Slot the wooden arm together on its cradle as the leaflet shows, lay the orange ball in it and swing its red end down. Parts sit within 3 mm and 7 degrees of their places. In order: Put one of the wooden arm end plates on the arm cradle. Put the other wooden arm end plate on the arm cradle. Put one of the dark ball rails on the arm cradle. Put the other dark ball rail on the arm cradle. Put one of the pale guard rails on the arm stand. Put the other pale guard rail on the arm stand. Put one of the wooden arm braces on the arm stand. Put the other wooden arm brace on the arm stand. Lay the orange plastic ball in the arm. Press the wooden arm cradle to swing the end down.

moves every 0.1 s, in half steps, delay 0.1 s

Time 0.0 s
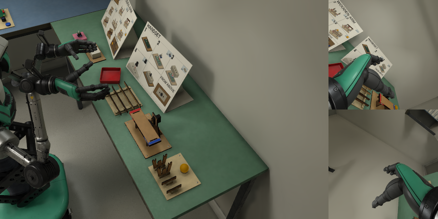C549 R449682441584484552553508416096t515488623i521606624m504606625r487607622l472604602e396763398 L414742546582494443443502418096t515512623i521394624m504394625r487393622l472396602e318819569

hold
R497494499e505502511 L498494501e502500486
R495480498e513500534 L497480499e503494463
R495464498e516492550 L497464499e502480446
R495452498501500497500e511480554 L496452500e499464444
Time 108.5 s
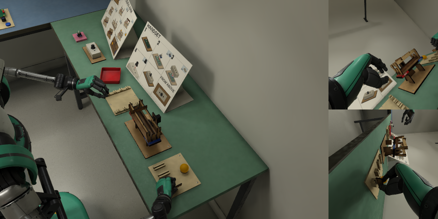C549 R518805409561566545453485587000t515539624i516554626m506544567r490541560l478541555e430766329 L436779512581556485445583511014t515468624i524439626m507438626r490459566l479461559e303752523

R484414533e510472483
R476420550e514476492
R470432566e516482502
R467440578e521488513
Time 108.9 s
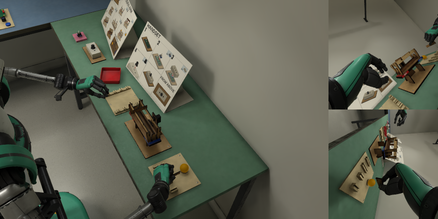C549 R515789415561566544453485587000t515539624i516554626m506544567r490541560l478541555e432761325 L436779512581556485445583511014t515468624i524439626m507438626r490459566l479461559e303752523

R463448584
R462452587
R463452589
R463454589r500501499l501500499
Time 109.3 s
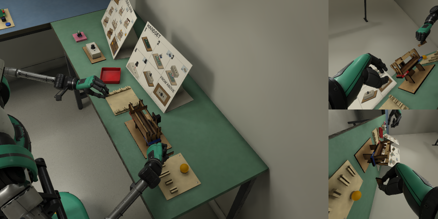C549 R507777432561566544453485587000t515539624i516554626m506544567r490541560l478541555e436759329 L436779512581556485445583511014t515468624i524439626m507438626r490459566l479461559e303752523

R460462588t501505498i501493497
R460474588i501493498
R458488589i501494498
R456496588
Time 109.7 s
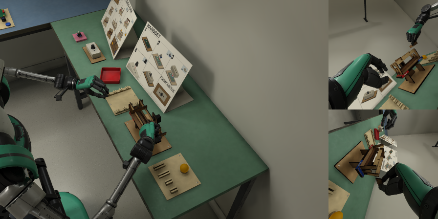C549 R499770451561566544453485587000t515538624i516553626m506544567r490541559l479541554e442760340 L436779512581556485445583511014t515468624i524439626m507438626r490459566l479461559e303752523

R460502581t501507498i501492497m500500499
R466504570t501508498i501491497m500500498r500501498l500500499
R474506551t501509497i502490496m500500497l500501498
R485506526t501508498i501492497r500501498
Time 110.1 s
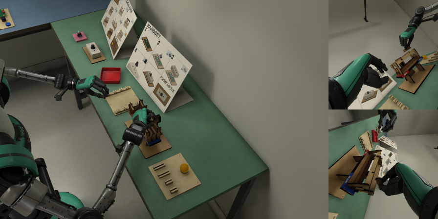C549 R491770468560566544453485587000t515538624i516553626m506545566r490542559l479541554e444763352 L436780512581556485445583511014t515468624i524439626m507438626r490459566l479461559e303752523

R495504509t501505498i501495498m500500499
Rm500500501r500500501l500499501
Rm500500502
Rt501505499
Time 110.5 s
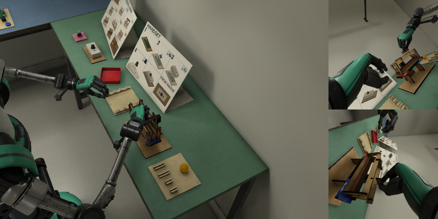C549 R489771471561566545453485587000t514539624i516553626m506545564r490542557l478541552e444764355 L436779512581556485445583511014t515468624i524439626m507438626r490459566l479461559e303752523

hold
hold
R498502501
R498504501499502498500
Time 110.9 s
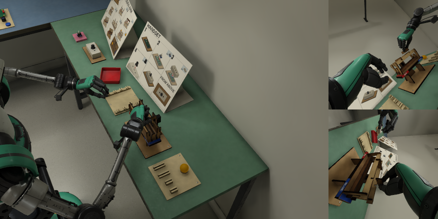C549 R489771471561566545452485587000t514538624i517553626m506545566r490542558l478541553e444764355 L436779512581556485445583511014t515468624i524439626m507438626r490459566l479461559e303752523

R496508502497504497500
R497512503496504495500
R497514503
R498514501497502499500
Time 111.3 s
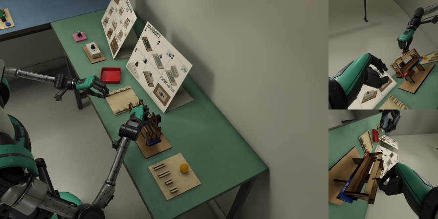C549 R489772472563566542454487588000t514539624i517553626m506545566r490542558l478541553e443765356 L436779512581556485445583511014t515468624i524439626m507438626r490459566l479461559e303752523

R500514500
R500512500
R500508500
R500504500
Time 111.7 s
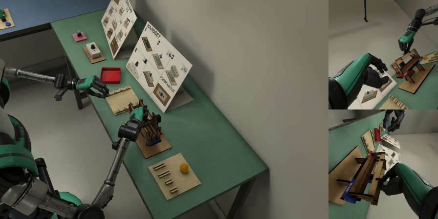C549 R489775472563566541455489588000t514539624i517553626m506545566r490542558l478541553e443766356 L436779512581556485445583511014t515468624i524439626m507438626r490459566l479461559e303752523

R500502500
hold
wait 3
Rt500503499i500497499
Rt500499500i500499500
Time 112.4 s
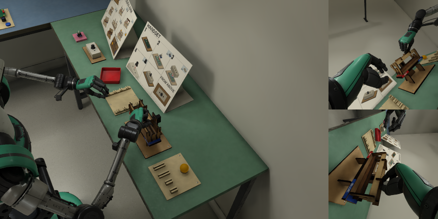C549 R489776472563566541455489588000t514539624i517553626m506545566r490542558l478541553e442766356 L436779512581556485445583511014t515468624i524439626m507438626r490459566l479461559e303752523

Ri500501500
Rt500498500i500502500
Rt500498500
Rt500497500i499503500
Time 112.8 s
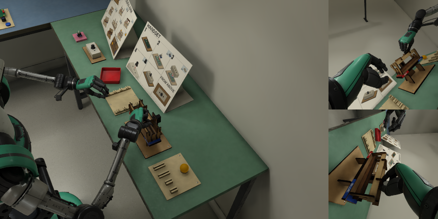C549 R489776472563566541455489588000t514537624i516555626m506545566r490542558l478541553e442766356 L436779512581556485445583511014t515468624i524439626m507438626r490459566l479461559e303752523

Rt501494500i499508500m500500502r500500502l500500502
Rr500500503
Rm500500502r500498506
Rm500500502l500500502
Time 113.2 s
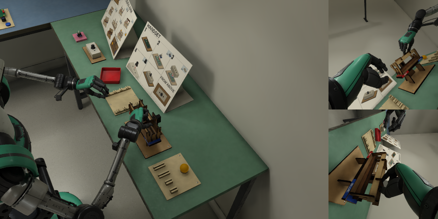C549 R489776472563566541455489588007t515531624i516562626m506545568r490542561l478540555e442766356 L436779512581556485445583511014t515468624i524439626m507438626r490459566l479461559e303752523

Rm500500502
Rm500500502r500500502
R497496499m500500502l500500502
R496490495m500500502r500500501
R492480488m500500502
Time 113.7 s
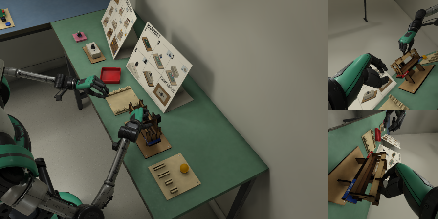C549 R489776472563566541455489588009t515530624i515563626m506545571r490540565l478540557e442766356 L436779512581556485445583511014t515468624i524439626m507438626r490459566l479461559e303752523

R492472477m500500502l501499502
R503472457
R520478436497498499500
R542490422492498497500m500499501
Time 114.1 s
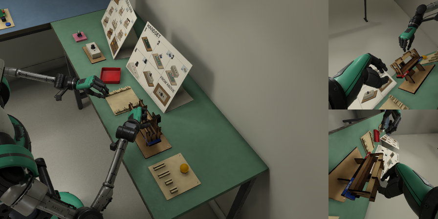C549 R488771467563566541455489588009t515530624i515563626m506544573r490540566l478540559e443764351 L436779512581556485445583511014t515468624i524439626m507438626r490459566l479461559e303752523

R561502420488496497500
R571516423486496498500
R569528430488496499500
R563544439493498499500
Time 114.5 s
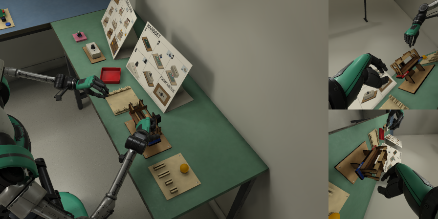C549 R499771451564567538452496588008t515530624i515563626m507544574r490540566l479539559e443758341 L436779512581556485445583511014t515468624i524439626m507438626r490459566l479461559e303752523

R556560449
R549570454497500499500
R547574457
R546574460
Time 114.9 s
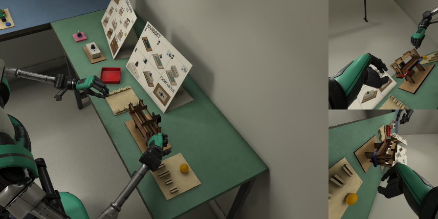C549 R511783439564568536451499587008t515530624i515563626m507544574r490540566l479539559e442759338 L436779512581556485445583511014t515468624i524439626m507438626r490459566l479461559e303752523

R544572461
R537560466
R524542476
R513524485
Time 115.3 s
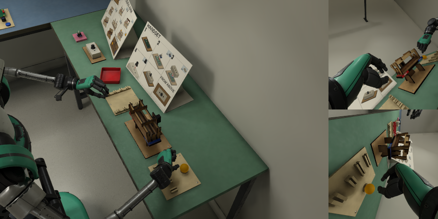C549 R520797432564568536451500587008t515530624i515563626m507544574r490540566l479539559e440762340 L436779512581556485445583511014t515468624i524439626m507438626r490459566l479461559e303752523

hold
hold
hold
hold
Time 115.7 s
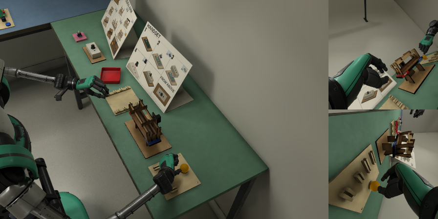C549 R522801430564568536451500587008t515530624i515563626m507544574r490540566l479539559e440763341 L436779512581556485445583511014t515468624i524439626m507438626r490459566l479461559e303752523

hold
R503500501t500495500i500505500
R503502501t500489500i500510500
R503504503t500485500i500515500
R503504503t500488500
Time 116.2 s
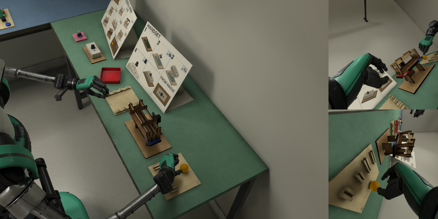C549 R522801430564568536451500587018t515524624i515570626m507544574r490540566l479539559e440763341 L436779512581556485445583511014t515468624i524439626m507438626r490459566l479461559e303752523

R506504504
R506506504
R506506504
R506506504
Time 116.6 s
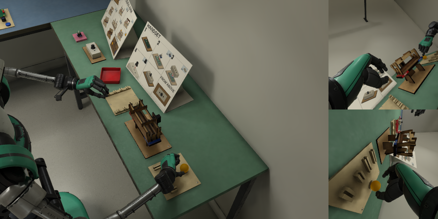C549 R524802431564568536451500587032t515514624i515579626m506544574r490540566l479539559e440764343 L436779512581556485445583511014t515468624i524439626m507438626r490459566l479461559e303752523

R506506504
R506506504
R511510504
R514514507
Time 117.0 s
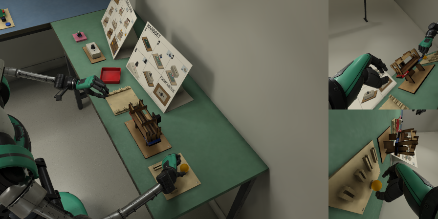C549 R525803432564568536451500587032t515514624i515579626m506544574r490540566l479539559e441764345 L436779512581556485445583511014t515468624i524439626m507438626r490459566l479461559e303752523

R516518511
R517516510
R514514507
R509510505
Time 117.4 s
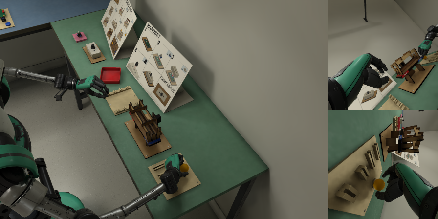C549 R529807434564568536451500587032t515514624i515579626m506544574r490540566l479539559e442765350 L436779512581556485445583511014t515468624i524439626m507438626r490459566l479461559e303752523

R503504503
hold
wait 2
Rt500504500i500497500
Rt500506500i500495500
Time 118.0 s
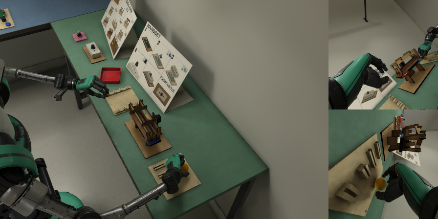C549 R529808434564568536451500587032t515514624i515579626m506544574r490540566l479539559e443765352 L436779512581556485445583511014t515468624i524439626m507438626r490459566l479461559e303752523

Ri500494500
Rt500505500i500494500
Rt500504500i500494500
Rt500501500i500494500
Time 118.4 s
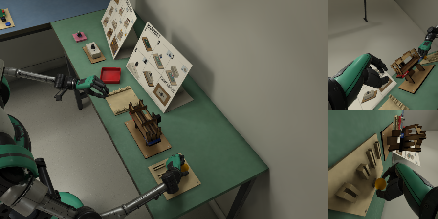C549 R529808434564568536451500587023t515520624i515573626m507543574r490540566l479539559e443765352 L436779512581556485445583511014t515468624i524439626m507438626r490459566l479461559e303752523

Rt500502500i500496499
Rt501507499i501493498m500500498r500500498l500500498
Rm500500497r500500497l501500497
Rt501510498i501493498m500500497
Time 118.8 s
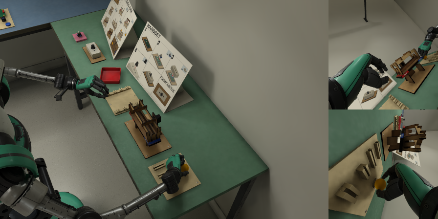C549 R529808434564568536451500587022t515520625i516570625m507544573r490540565l478539558e443765352 L436779512581556485445583511014t515468624i524439626m507438626r490459566l479461559e303752523

Ri500493499m500500497r500500497l501501498
Rm500500497r500500497l500500498
Rt500507499m500500497l500500498
R500498500i501492499m500500497r500500497l500500498
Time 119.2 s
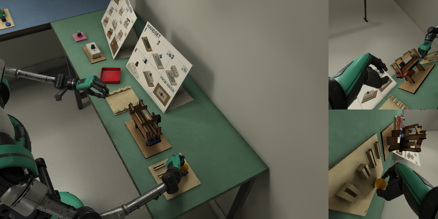C549 R529808434564568536451500587020t515522624i515570625m507544569r490540561l479540555e443765352 L436779512581556485445583511014t515468624i524439626m507438626r490459566l479461559e303752523

R500494500
R500486500m500500497r500501498l500501498
R497468503499502503500
R491448509498504505500
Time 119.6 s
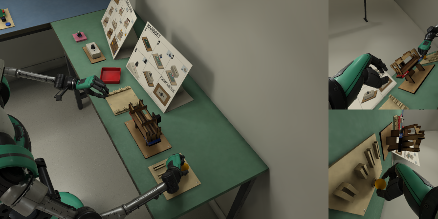C549 R529806434564568535452500587020t515522624i515569626m507544566r490541559l479540553e443764352 L436779512581556485445583511014t515468624i524439626m507438626r490459566l479461559e303752523

R485426515494506511500m500501499r500501499
R477412523491508515500
R470404531491510519500
R463408534492512521500e526458504
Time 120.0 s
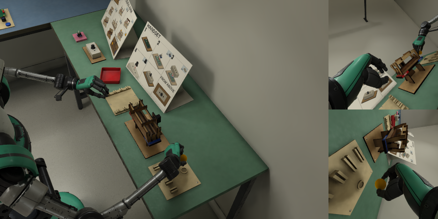C549 R525791438560575529456500590020t515522624i515569626m507544564r490542558l478541553e446760349 L436779512581556485445583511014t515468624i524439626m507438626r490459566l479461559e303752523

R451414542491512524500
R441422548490514526500
R435428555491514528500
R432432559491514528500
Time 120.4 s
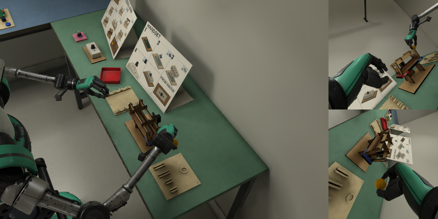C549 R514774446548586519465500594020t515522624i515569626m507545564r490542558l478541553e450752352 L436779512581556485445583511014t515468624i524439626m507438626r490459566l479461559e303752523

R434446564491514528500
R438464572492516530500
R442482581492516530500
R444494586493514529500
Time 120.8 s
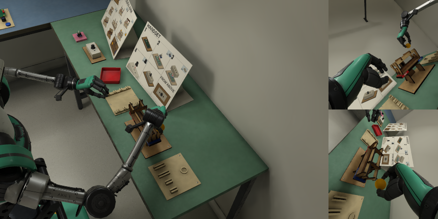C549 R500765459531595509475499597020t515522624i515569626m507545564r490542558l478541553e454747363 L436779512581556485445583511014t515468624i524439626m507438626r490459566l479461559e303752523

R447500587495514528500
R447502583495514528500
R456506568495512524500
R468512551498510516500
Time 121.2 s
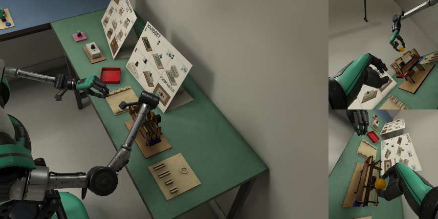C549 R488765477511599502485500599020t515522624i515569626m507545564r490542558l478541553e454744380 L436780512581556485445583511014t515468624i524439626m507438626r490459566l479461559e303752523

R483514530
R492512512501502502500
hold
hold
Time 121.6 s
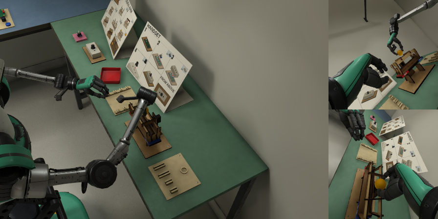C549 R485768482506600501488500599020t515522624i515569626m507545564r490542558l478541553e452745387 L436779512581556485445583511014t515468624i524439626m507438626r490459566l479461559e303752523

hold
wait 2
R500504500
R499508498
R499516498
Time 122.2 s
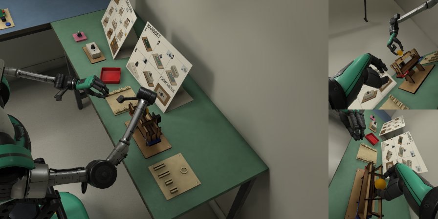C549 R485768482506600501488500599020t515522624i515569626m507545564r490542558l478541553e452745387 L436779512581556485445583511014t515468624i524439626m507438626r490459566l479461559e303752523

R501520497500498500500
R499526498
R499530498
R500528500
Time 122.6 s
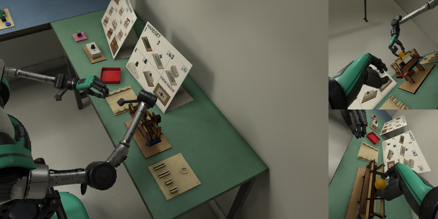C549 R485772482506600501487500599020t515522624i515569626m507545564r490542558l478541553e451747386 L436779512581556485445583511014t515468624i524439626m507438626r490459566l479461559e303752523

R502524499
R500520500
R500518500
R500510500
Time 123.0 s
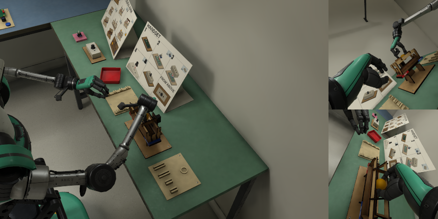C549 R485777482506600501487500599020t515522624i515569626m507545564r490542558l478541553e451749385 L436779512581556485445583511014t515468624i524439626m507438626r490459566l479461559e303752523

R500506500
hold
hold
hold
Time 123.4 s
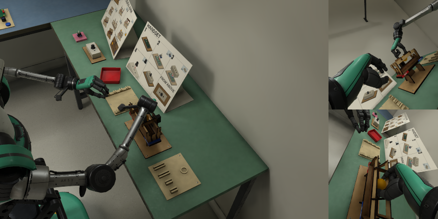C549 R485779482506600501487500599020t515522624i515569626m507545564r490542558l478541553e450750385 L436779512581556485445583511014t515468624i524439626m507438626r490459566l479461559e303752523

Rt500504499i501497499
Rt500499500i500499500
Ri500501500
Rt500498500i500502500
Rt500498500i500502500
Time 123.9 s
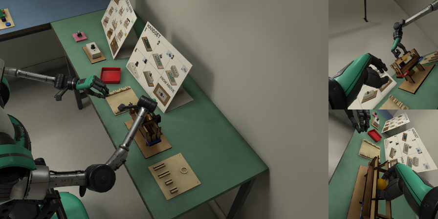C549 R485779482506600501487500599022t515520624i515570626m507545564r490542558l478541553e450750385 L436779512581556485445583511014t515468624i524439626m507438626r490459566l479461559e303752523

Rt500497500i500503500
hold
Rt500499500i500503500m500499503r500500502l500500502
Rt500501500m500499505r500498503
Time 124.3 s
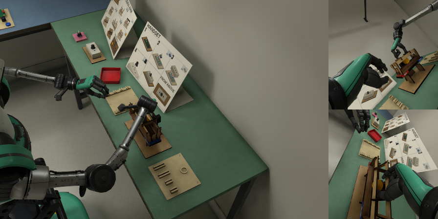C549 R485779482506600501487500599026t515518624i515573626m507545564r490542558l478541553e450750385 L436779512581556485445583511014t515468624i524439626m507438626r490459566l479461559e303752523

Rm500499505
Rr500500502l500500502
Rm500500503r500500503
Rm500500503r500501503
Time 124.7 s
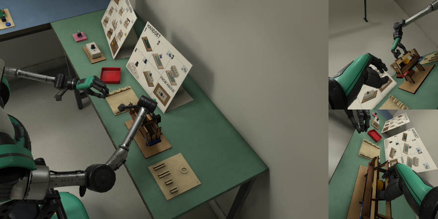C549 R485779482506600501487500599025t515519624i515575626m507543569r490540561l478541555e450750385 L436779512581556485445583511014t515468624i524439626m507438626r490459566l479461559e303752523

Rm500500504r500500503l500500502
hold
Rr500500502 Lt504499500i501495501m500499500
Rl501498502 Lt526488497i502479502m500488504r500501507l500500501
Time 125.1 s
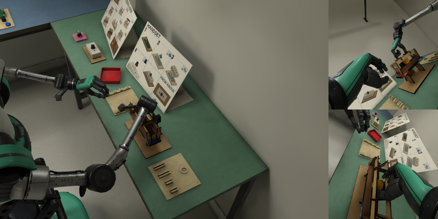C549 R485779482506600501487500599025t515519624i515575626m507543574r490540565l478541557e450750385 L436779512581556485445583511014t515468624i524439626m507438626r490459566l479461559e303752523

Lt545470485i503446492m500456504r498493532l500500514
Rl501499502 Lt545453469i502433479m499428490r494453553l493478540
Rl500500501 Lt522445458i501445474m498431480r491408534l481436537
Lt495453462m498450472r493407502l480419511
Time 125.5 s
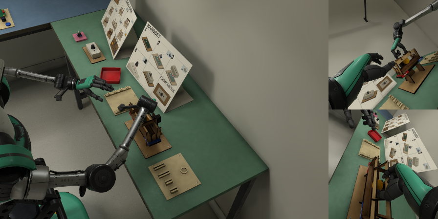C549 R485779482506600501487500599025t515519624i515575626m507543574r490541566l479539559e450750385 L436779512581556485445583511038t565433605i527378615m506382626r485438613l477454589e303752523

Lt488473478r499443482l487437487
Lt491492495i498501501m499493493l496474485
Lt499507506i493522517m499521514r502506504l501495495
Lt495522512i490555526m499572520r503546517l503521513
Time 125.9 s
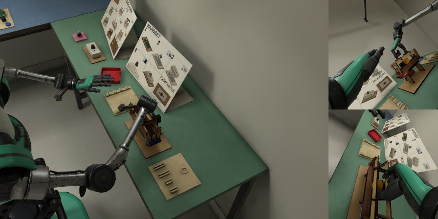C549 R485779482506600501487500599025t515519624i515575626m507543574r490541566l479539560e450750385 L436779512581556485445583511027t557398576i526363604m505349604r482361603l459379588e303752523

Lt485535511i492578520m501601486r506587497l511562511
Lt472544502i498568506m502582458r506586460l517578481
Lt471539494i501541497m503539456r505552451l514557458
Lt481524494i501515497m501508479
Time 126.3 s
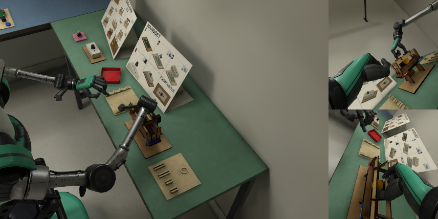C549 R485779482506600501487500599025t515519624i515575626m507543574r490541566l479539560e450750385 L436780512581556485445583511000t538437587i517444627m505454590r489456589l471453589e303752523

Lt489512497i500503499m500502493
Lt495502497m500500495r500500494l501500495
Rt500505500i500495500 L504502498t498501499l500500498
L510504498499500498500t499501498r500499496
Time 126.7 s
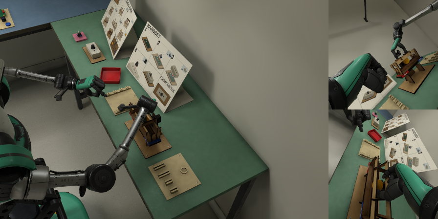C549 R485779482506600501487500599025t515519624i515575626m507543574r490541566l479539560e450750385 L436779512581556485445583511000t523456583i517452625m506457576r490460568l478461560e303752523

R499496498t500501500i500498500 L522508495
R499490498t500505499i500494498m500500499r500500499l500500499 L535514489t499500498
R499478498t500501500i500499500m500500501r499500500l501500500 L546518486
R500464496t500502500i500496500m499500500 L552520483t499499499
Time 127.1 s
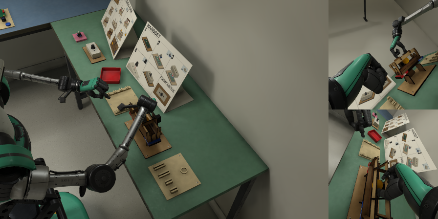C549 R485778482506600501487500599017t515524624i515568625m507543573r490541565l479539559e450749385 L441782510582556485445583511000t522457581i518453624m506457575r490460566l478461560e307756522

R500454485t500505499i500494499m500500498r500500498l500500498e511480486 L554522483498500501500
R500450465501498497500t500500501i500501500m500501500r500500501l499500500 L554522483
R499456444503496492500t500499500m500500501r500500501l500500501 L550520484
R500468426504490485500 L545520484
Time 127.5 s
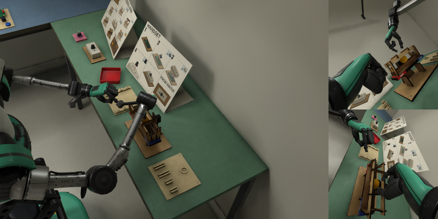C549 R485769477508600502487499599014t515526624i516567625m507544573r490540565l478539559e452746382 L453787507581556484445583510000t521456581i518453624m506457575r490460566l478461560e318763521

R502482416507486477500 L542518486500500500500
R502494411509482472500 L536516488
R502500411510480469500 L531514491
R500502412510478467500 L525514493
